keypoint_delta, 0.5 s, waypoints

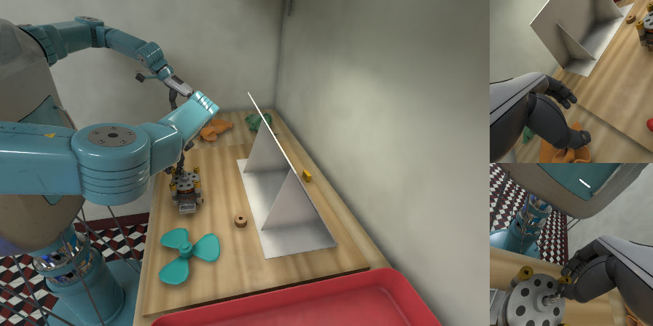R -210 431 549, 0 100 0, -96 0 28, 12, tips 15 30 125, 24 57 126, 6 56 126. L -222 380 826, 0 100 0, -98 0 20, 53, tips 15 -13 124, 24 -80 125, 6 -81 125. Base. Camera 547, 0 60 80, 100 -1 0

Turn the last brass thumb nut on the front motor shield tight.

R500501500486500494518500504t501512497i499496499m500495498 L500500500505500500496500501t500500500i500500500m500501500 B500500500
